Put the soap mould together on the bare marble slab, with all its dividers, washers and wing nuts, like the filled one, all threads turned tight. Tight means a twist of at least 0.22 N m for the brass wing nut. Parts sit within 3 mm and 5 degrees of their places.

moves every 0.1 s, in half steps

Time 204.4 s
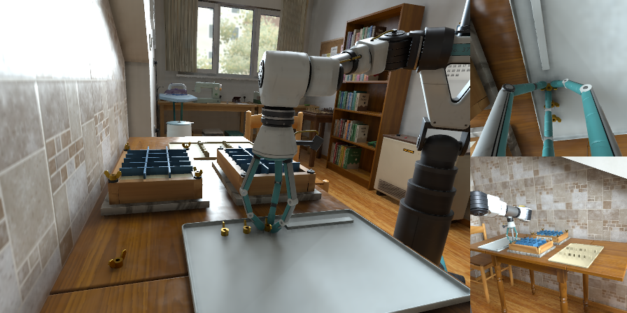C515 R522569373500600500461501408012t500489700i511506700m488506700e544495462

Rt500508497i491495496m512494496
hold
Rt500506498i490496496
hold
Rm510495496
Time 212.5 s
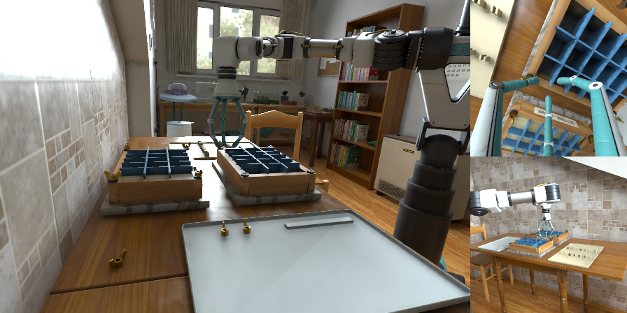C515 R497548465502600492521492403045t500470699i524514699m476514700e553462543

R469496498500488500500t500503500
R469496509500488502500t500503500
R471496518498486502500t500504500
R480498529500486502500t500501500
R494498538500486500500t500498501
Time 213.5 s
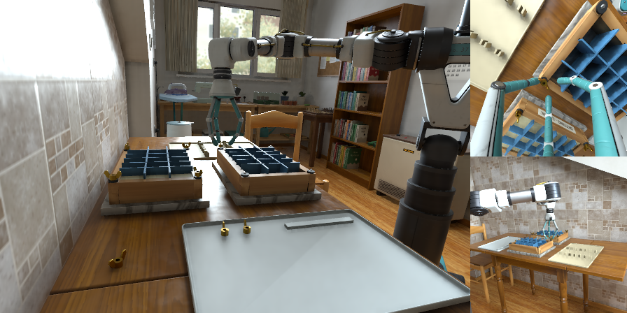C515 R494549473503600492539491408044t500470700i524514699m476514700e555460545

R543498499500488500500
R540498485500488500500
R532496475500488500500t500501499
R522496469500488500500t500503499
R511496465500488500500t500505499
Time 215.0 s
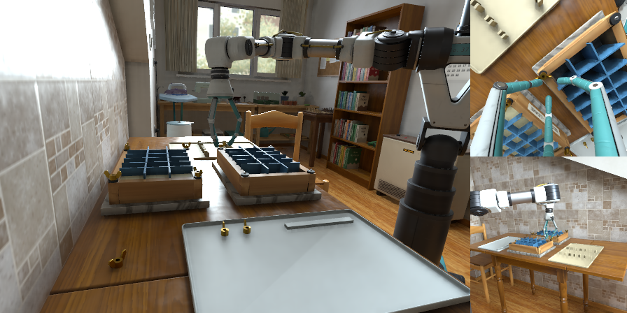C515 R493549470505600493560492421040t500477699i524514699m476514700e552462542

R520498537500488500500t500492501
R531498530500488500500t500493501e518492525
R539498520500488500500
R542498507500488500500t500497501
R542498495500488500500t500500501
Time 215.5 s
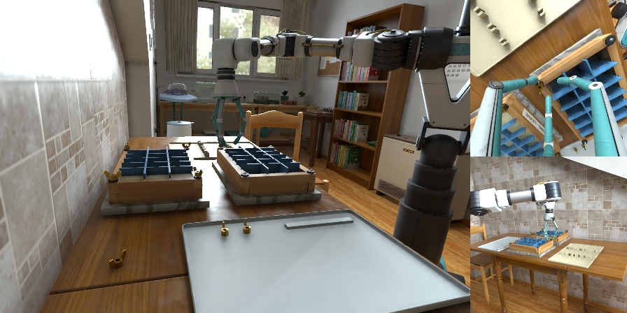C515 R498549475505600494566492426046t500468700i524514699m476514700e556459547

R537498482500488500500t500502500
R527498474500488500500t500504500
R516498468500488498500t500506499
R503498467500488498500t500507499
R499496474t500507499
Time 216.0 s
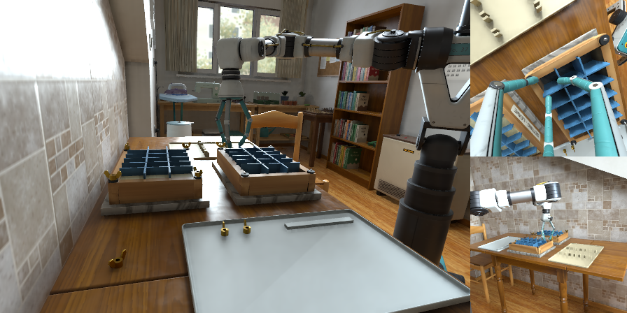C515 R502549470506600494573492432046t500469700i524514699m476514700e555460546

R499496484t500507499
Rt500506499
Rt500504499
hold
hold
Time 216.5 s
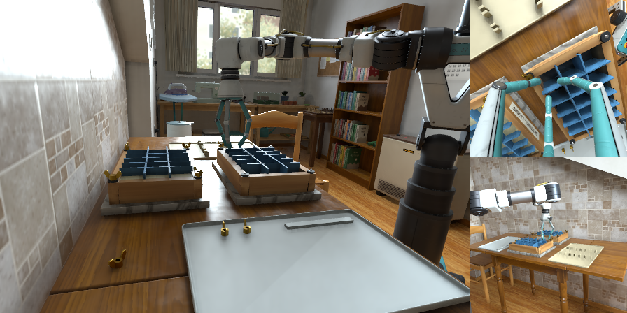C515 R502549468507600494574491433042t500474699i524514699m476514700e554461544

R494496491500496502500t500501499
R486496484500492502500
R476496485500488500500t500499500
R470496492500486500500
R467498509500486500500t500497501
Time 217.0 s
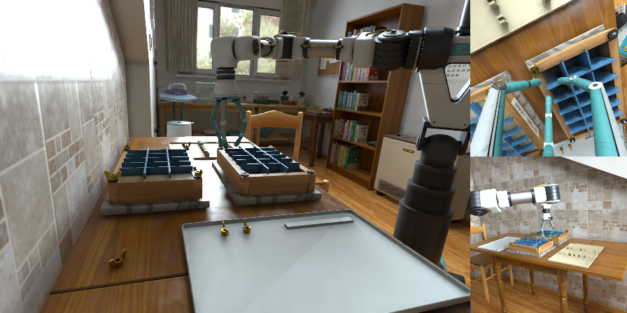C515 R498549466507600495578491438040t500476698i524514699m476514700e552462541

R472498520500488502500t500496501
R478498531500488502500t500495501
R487498537500488502500t500494501
R500498541500488500500t500493501
R513498542500488500500t500494501
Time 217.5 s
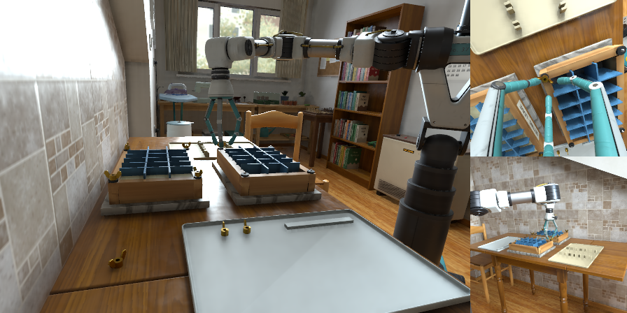C515 R494549472507600495583492445043t500473699i524514699m476514700e552462542

R526498535500488500500
R535498529500488500500
R540498516500488500500
R542498503500488500500t500501500
R539498490502488500500
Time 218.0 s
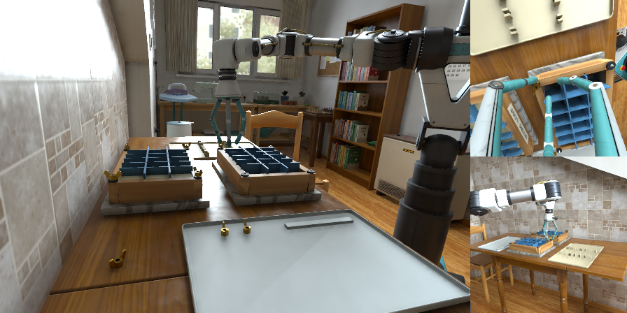C515 R501549476507600496587492452047t500467700i524514699m476514700e556458547

R533496481502488500500t500504500
R522496471500488500500t500505500
R513496467500488500500t500507499
R501498465500488498500t500508499
R491498467500488498500t500508498
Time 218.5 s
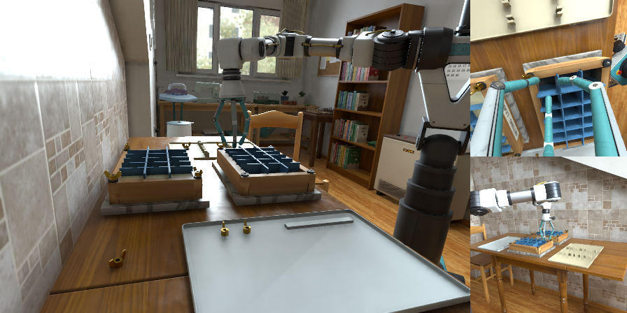C515 R503549471508600497591492459044t500472700i524514699m476514700e555459545

R478498474498488500500t500506499
R470496482498488500500
R465496497498486502500t500499500
R466496511500488500500t500497500
R472498524500488500500t500495501
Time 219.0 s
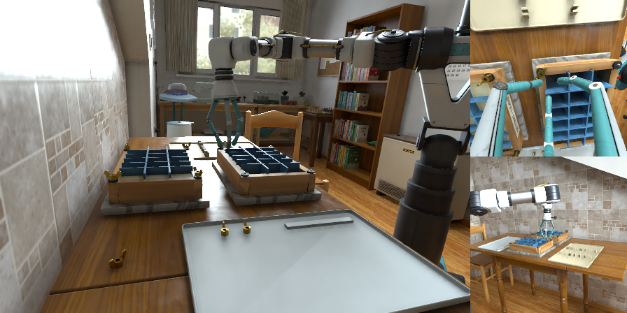C515 R498549469508600497594491466038t500479698i524514699m476514700e552462541

R480496533500488500500t500493501
R492498539500488502500t500491502
R503498542500488502500t500492501
R516498537500488502500t500493501
R525496532500488500500e515496521
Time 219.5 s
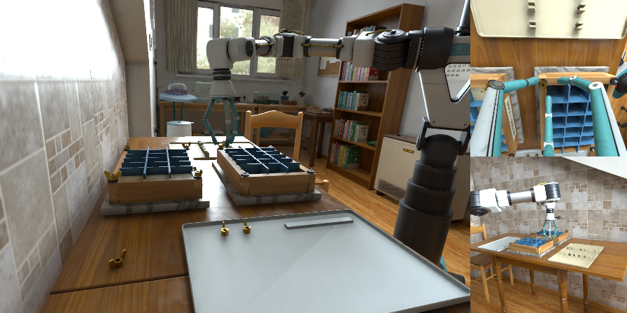C515 R496549476508600498597492476046t500469700i524514699m476514700e554460544

R523490522e512498516
R511482512500496502500t500501500
R492474500502500510500t500503500
R478470490504500518500t500505500
R479474490503500516500t500504500
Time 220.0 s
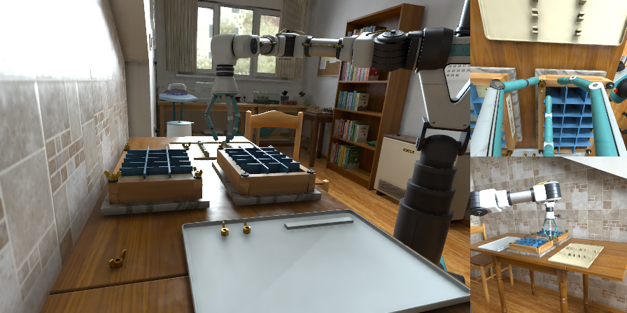C515 R496546478504600499597496478045t500470700i524514699m476514700e556459546

hold
hold
R500496500500500502500
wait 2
Rt500513500i489494501m511494500
hold
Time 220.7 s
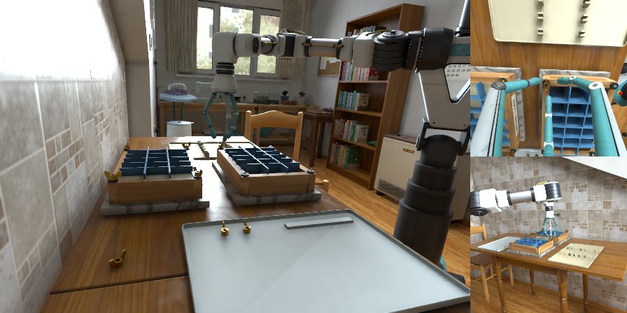C515 R494545477500600500598500478039t500474700i523513700m477513700e555459546

Ri491495500
Ri497498499
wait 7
R504498501
hold
hold
hold
R500500502500474500500
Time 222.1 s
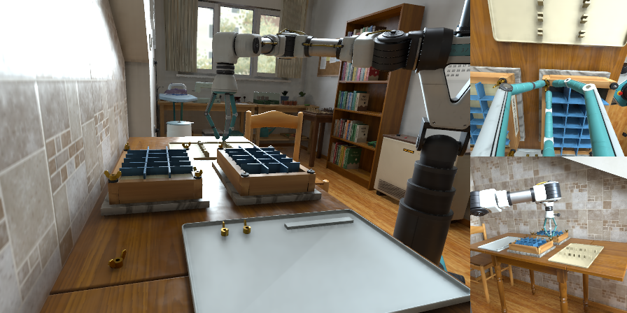C515 R494545477500600500598500478018t500485700i513508699m487508700e555459546

R498504502500446500500
R496506503500424500500
R496508503500420500500
R498512500500440500500
R500518500
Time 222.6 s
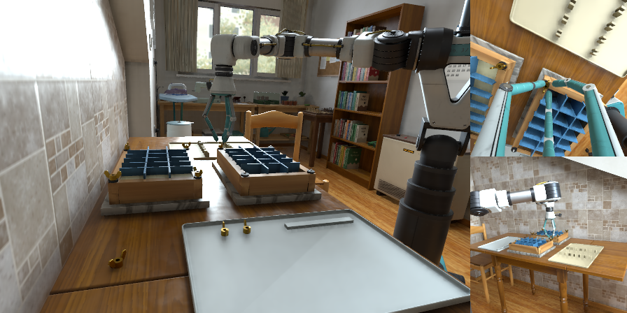C515 R493547477500600500598500521018t500485700i514508699m487508700e555459546

R502520500
R504520501500504500500
R506512501500544502500
R510504500500586502500
R512498498500620502500
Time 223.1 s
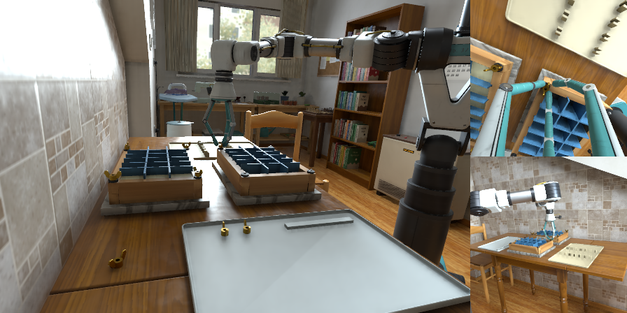C515 R493551477500600500600500508018t500485700i514508699m487509700e555459545

R511496494500634500500m500499500e498510498
R509498492498640500500m500498499
R506498491498634500500t500501499m499497499
R505498495500598500500t500502498m498495500
Rm496494500
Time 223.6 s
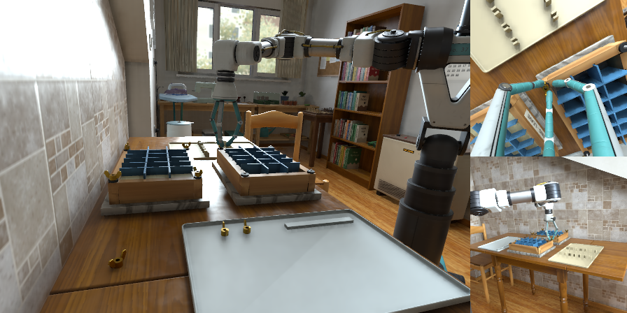C515 R495551476499600500568501427018t500484700i514508699m488508699e555460545

Rt500504498m496494501
R502496502500506500500m495494501
Rt500505499
hold
hold
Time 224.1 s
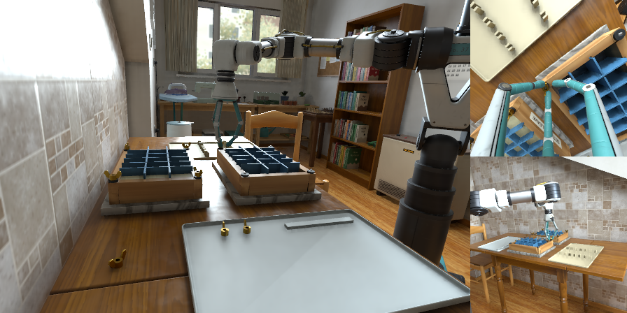C515 R495550476500600501561501421018t500485699i514508699m486507700e554460545

R502498498500544500500
R503498493500590500500
R502498489500626502500
R500498490500638502500
R498498490500642502500
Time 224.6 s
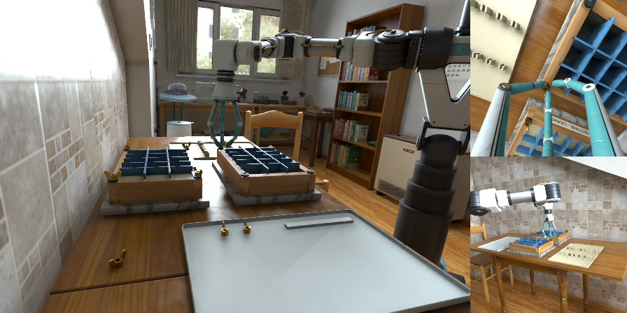C515 R495550475500600501509501400018t500485699i514508699m486507700e554460544

R496498493498644500500
R494498493498644500500t500499501m501501499
R493498495498644500500e492514489
R493498497500644500500t500501501
R493498497500636500500t500504500m494496499
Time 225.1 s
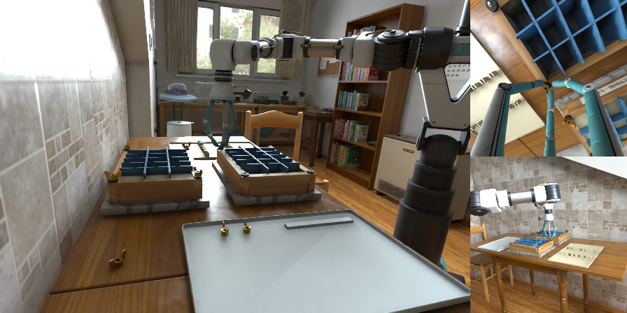C515 R493551474500600501421500439019t500481701i514508699m492511699e553462543

R498498498500600500500t500508499m488493501
R502498498498556502500t500511497m482489501
hold
R504498497
Rt500505498m496495502
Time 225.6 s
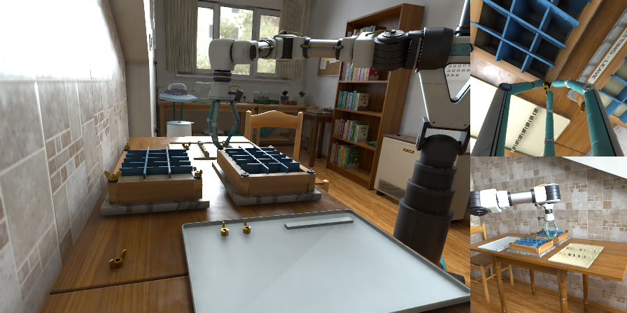C515 R492551473500600501403500477020t500482700i514508699m488510698e552462542

R502498500500502500500t500506497m495493503
Rt500508496m494490503
Rt500511496m491489503
Rt500513496m489487502
R502498500498518500500t500515496m487486500
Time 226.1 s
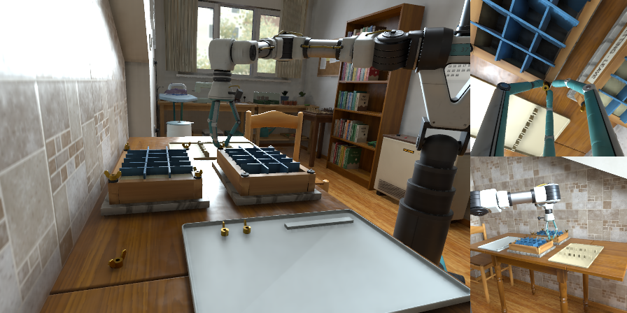C515 R492550474500600501403500478019t500482699i514508699m489509701e552462542

R500498500498546500500
R498498500498574500500
R498498500500590500500t500503500m497498498
R498498500500580500500t500506500m495496497
R500498500498554500500t500509499m490494497
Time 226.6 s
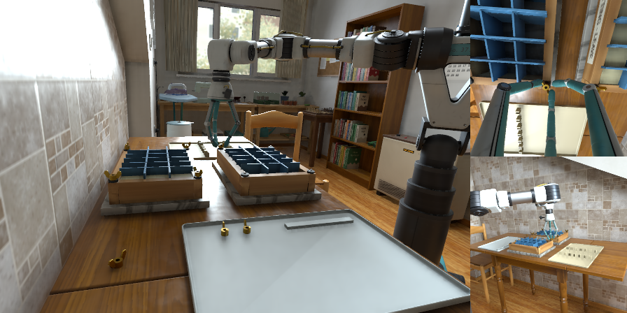C515 R492551475500600501403500524020t500480701i514508699m494512697e552462542

Rt500514497m483489499
Rt500518496m479491503
Rt500520494m477492505
hold
R497498496500498502500
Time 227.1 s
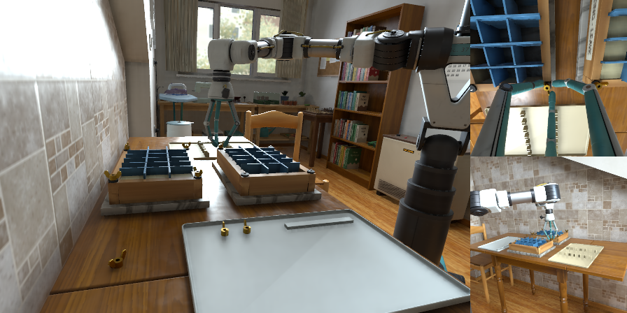C515 R492550474501600501405500530020t500484700i514508699m491515698e552461542

R499498494500470502500
R501498494498442502500
R501496494498428502500
R502492498498434500500
R502484498500456500500
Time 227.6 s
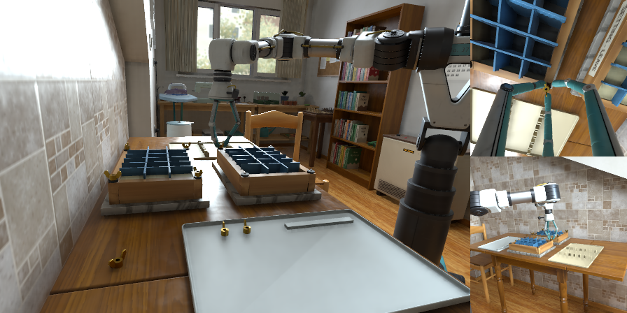C515 R492550473500600501400500492021t500487700i514508699m480509700e552461542

R500474500t500498499m508497499
R498464500t500495499m515496498
R500458502t500494499m519496497
R502470502m515496497
Rt500501500m499500500
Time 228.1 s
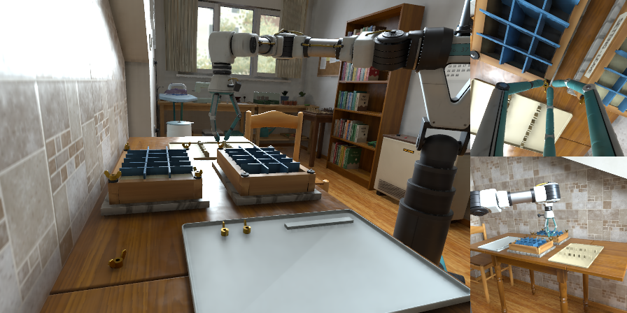C515 R492545473500600501401500486014t500481699i514508699m499505697e553461542

R502492502t500503500m491502501
Rt500503501m489503502
Rt500502501
Rm497501501
R506496482500496500500t500496500i504502500m494502500
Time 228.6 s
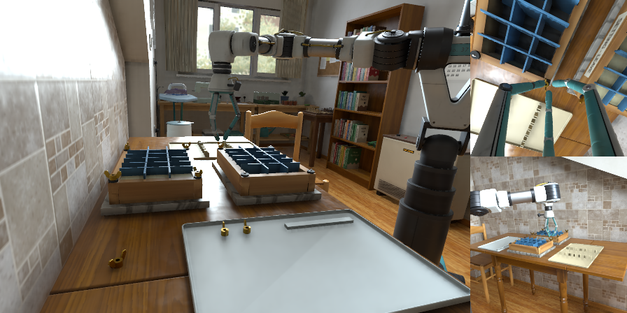C515 R492545473500600501401500486018t500484700i514508699m487508699e553461542

R512496452500490500500m495502500
R520496410500480500500
R528496371500468500500
R534496344498458500500
R537496329498450500500
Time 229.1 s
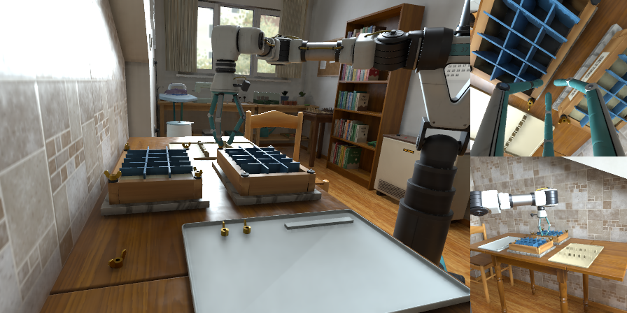C515 R495544455500600501404500471027t500480700i517510699m483510699e546467532

R540498324500444500500e452558369
R540498322500440500500
R540496322500436502500
R538494322498436502500
R538496322498436502500
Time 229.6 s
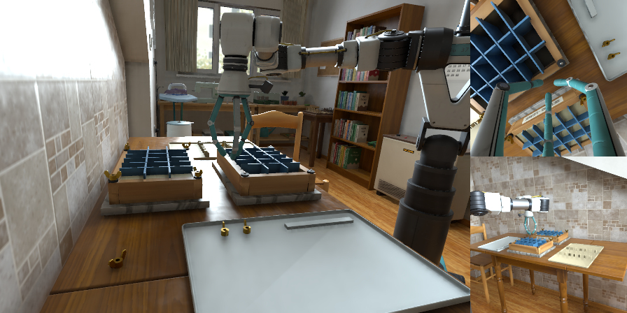C515 R502544419500600501424500435027t500480700i517510699m483510699e538478504

R538496322498438500500
R540498322500440500500
R540498322498444500500e521512328
R539514334498452502500e529506337
R533540354498462502500e539516357
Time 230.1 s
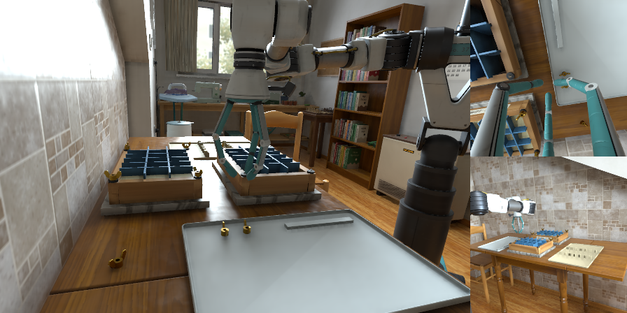C515 R510546380501600500459501409027t500480700i517510699m483510699e539482469

R525570395498474502500e536528392
R515586437e528536437
R507574476498494502500
R503544495
hold
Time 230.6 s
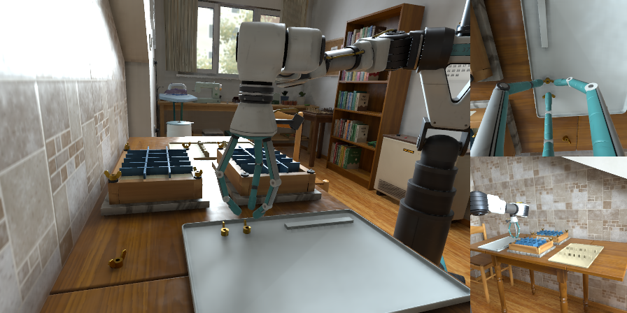C515 R511559369500600500468500405027t500480700i517510699m483510699e544487456

hold
hold
hold
R503510504500494500500
R503524505500488500500
R503536505500488500500
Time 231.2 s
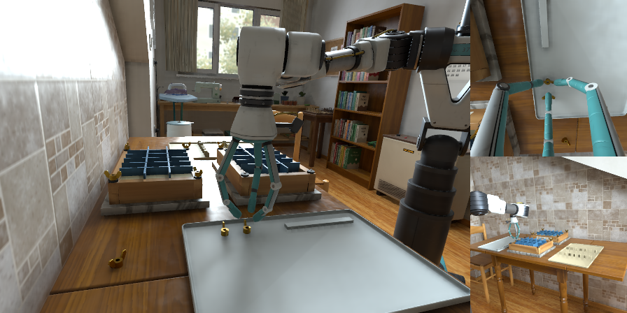C515 R512561369500600500470500405027t500480700i517510699m483510699e544488456

R503536504
R503534504
R502528502
R502518502
hold
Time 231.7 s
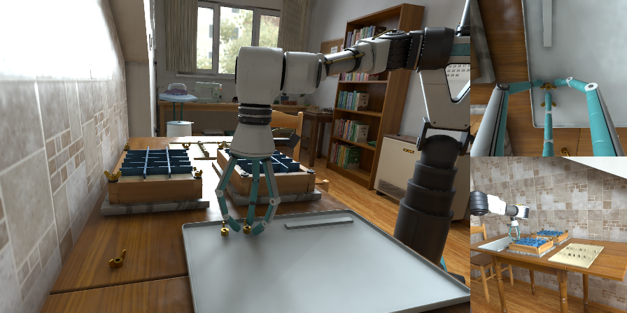C515 R511568369500600500473500404027t500480700i517510699m483510699e545491456

hold
hold
hold
Rt500505500i496498500m504498500
hold
Rt500505500i496498500m504498500
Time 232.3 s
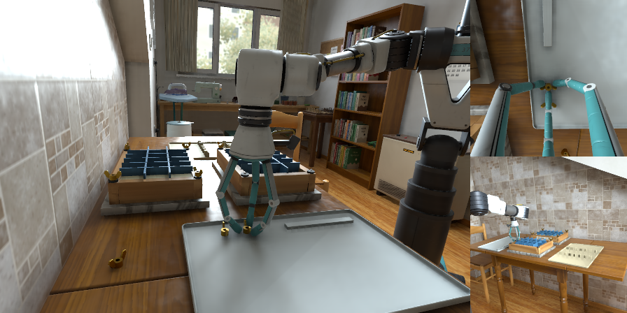C515 R511569369500600500473500404019t500485700i514508699m486508699e545492456

Rt500505500i496498500m504498500
Rt500505500i496498500m504498500
Rt500505500i496498500m504498500
Rt500500499i496498500m500499500
Ri495497500
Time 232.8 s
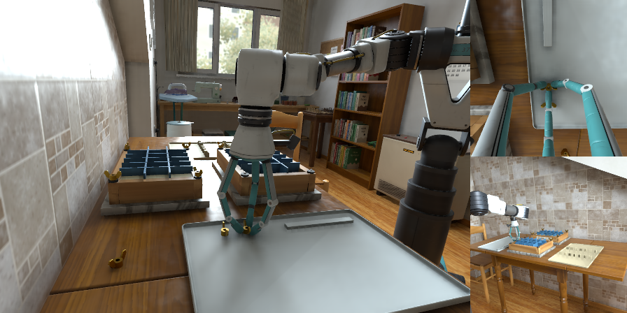C515 R511569369500600500473500404013t500488700i510506700m488507700e545492456

Rt500504499i497498499m504497499
Rt500510498i493496497m511495496
Rt500508498i496498497m509496497
Rt500506498i495497497
Ri494496497m507495497
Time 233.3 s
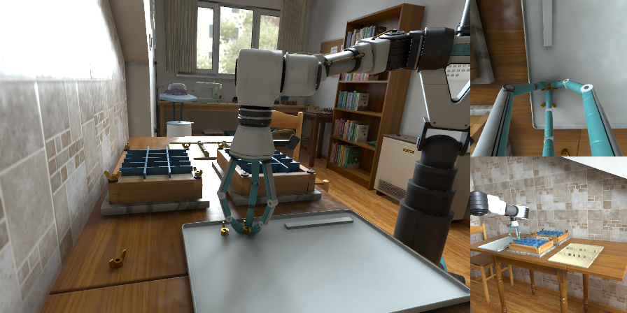C515 R511569369500600500473500404011t500490699i511506699m489508700e545492456

Rt500504499m507494497
Ri493496498
hold
hold
R502494502
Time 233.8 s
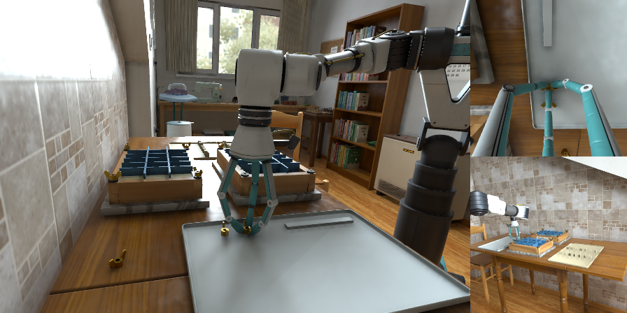C515 R511569369500600500473500404011t500490700i510506699m489507700e545492456

R502488502
R502480502
R504468501500498500500
R504438501500490500500m508496497
R505406505500478500500
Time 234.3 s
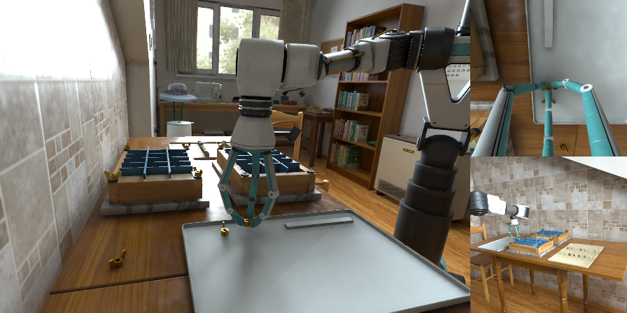C515 R512563369500600500476500403011t500490700i510506699m489507700e544490457

R508378527500454500500
R515372562500432500500e469446564
R523402610500410500500e461456617
R531442649500396500500t500506498i492497497m508495497e464470657
R537480674502386500500i491496497m509494497e474480679
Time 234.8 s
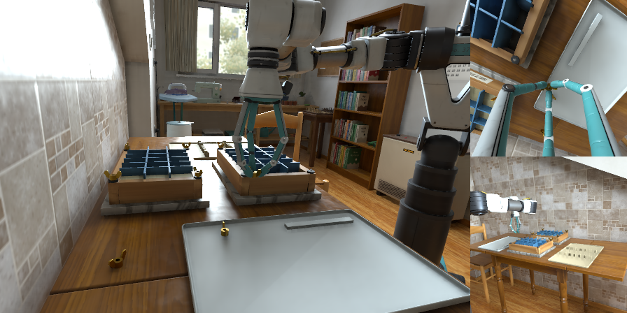C515 R515544387499600499529499404011t500490700i510506699m489507700e538481473

R541494684502378500500t500507497m510494496e488480684
R543498685502372500500i491495496e502472686
R543500685502368500500t500507498e517462685
R543500685502366500500
R543498685502366498500
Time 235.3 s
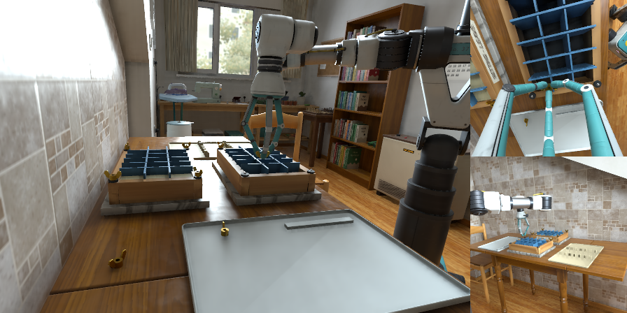C515 R523544424499600499593501463010t500490699i510506699m489507699e539475512

R543498685504368497500
R543498683504370499500e577428670
R541498684502374500500e594426662
R540498682502380500500e608428655
R540496682502390500500e623430646
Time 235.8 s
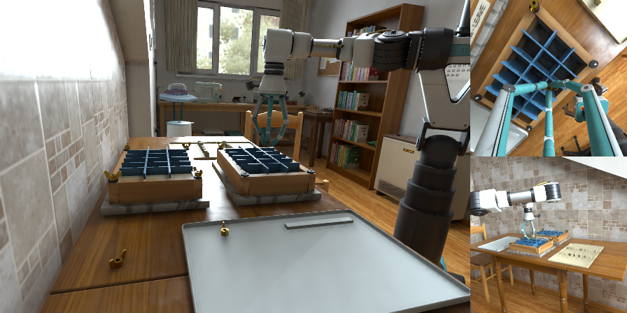C515 R531544461499600499587501549010t500490699i510506699m489507699e556460546

R541500675502402498500e630432630
R536510652502422498500e615448600
R529520619500442498500
R517520572500466500500
R509516535
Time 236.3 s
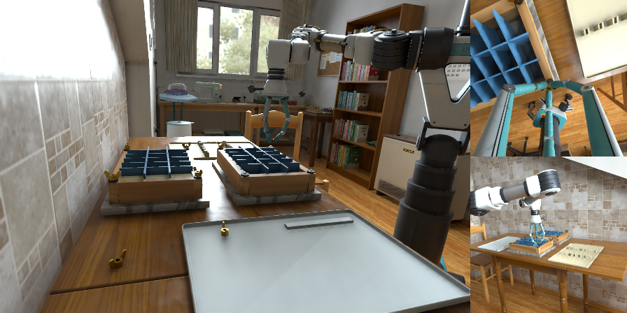C515 R537547487500600499556501583010t500490699i510506699m489507699e578450566

R504508511502494500500
Rt500506498i490496497
hold
hold
R502502498
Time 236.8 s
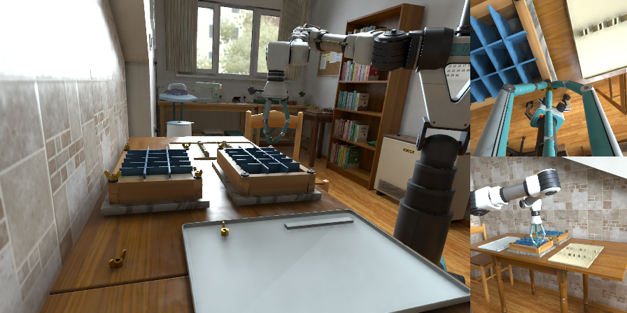C515 R537548488501600500555500583010t500490699i510506699m489507700e578449566

R499506496
R499508496
R500508498
R502506500
R502506500498508500500
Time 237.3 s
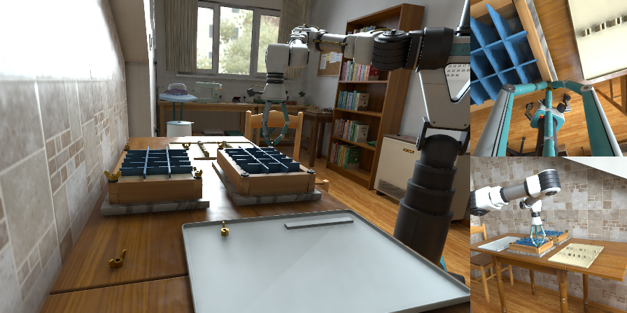C515 R537550487501600500555500583010t500490699i510506699m489507700e577450566

R502502500498546500500
R502500502500592500500e500502500
R504498501500628500500
R504500501500644500500e503504504
R504498501500648500500i489500496m508492496
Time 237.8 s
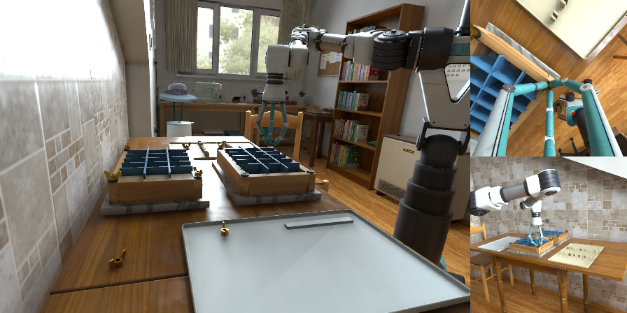C515 R537550487500600499596500528010t500490699i511503699m491509699e577449566

R504498501500648500500e500508502
R504498501500648500500i488502497m507491497
R506498501500650500500e500508502
R506498499500650500500
R506498499500642500500e498508500
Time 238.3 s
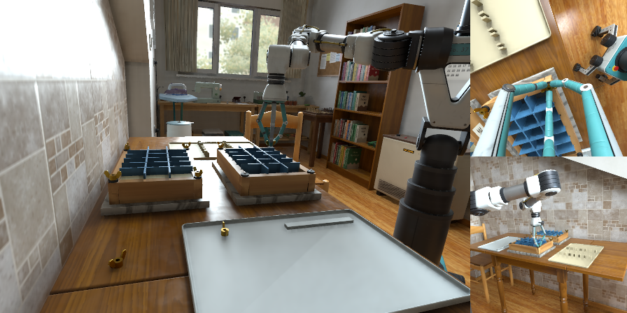C515 R537550488499600500573500431010t500490699i510504699m490508699e578450566

R504494497500604500500
R504490497
Rm508491496
hold
hold
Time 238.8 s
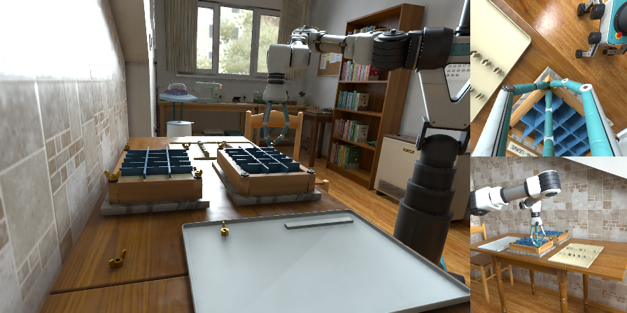C515 R537550488499600500544500410010t500490699i510504699m489507700e578451567

hold
R502494500t500503499i495500498m505495498
R502496500t500501500i500499500m500501500
Rt500499500i501501500m499501500
R506496499498500498500t500499500i501501500m498501500
R521492492491496496500t500498500i501502500m498501500
R535488482484492491500t500497500i502502500m498501500
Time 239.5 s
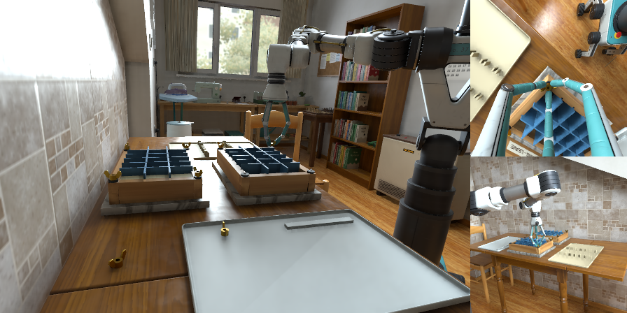C515 R538550487500600499545499411015t500487700i512504700m487508700e579451567

R543488479484490493500t500491499i508507500m493504500
R541492479491488494500t500486499i513510500m489506500
R532494477495488497500t500486498i510507500
R525498472500488498500t500493500
R514498468500488500500t500501500
